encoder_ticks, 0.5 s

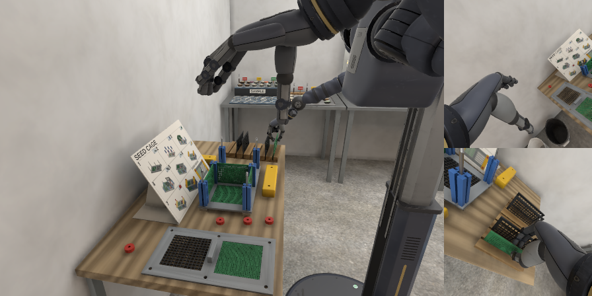R joints -35 53 7 89 60 -24 -5, 339 -530 99, -1 0 -100, 100 -7 -1, 13, tips 15 33 124, 23 61 125, 6 61 125, -10 40 66, -22 39 60. L joints -60 60 89 122 104 -66 -14, 359 470 551, 29 -9 -95, -91 27 -30, 96, tips 15 12 123, 21 -106 124, 4 -106 125, -13 -107 122, -28 -104 102. Torso joints 909. Base. Camera 305 863 647, 22 -89 -40, -97 -22 -3
1651,2656,2133,3055,2732,1775,1994,13,15,33,124,23,61,125,6,61,125,-10,40,66,-22,39,60,1367,2727,3060,3436,3228,1297,1888,96,15,12,123,21,-106,124,4,-106,125,-13,-107,122,-28,-104,102,909,0,0,2048

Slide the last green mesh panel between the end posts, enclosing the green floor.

1650,2656,2133,3056,2731,1775,1994,0,18,56,118,21,47,119,4,48,117,-10,40,67,-21,39,60,1367,2727,3060,3436,3228,1297,1888,96,15,12,123,21,-106,124,4,-106,125,-13,-107,122,-28,-104,102,909,0,0,2048
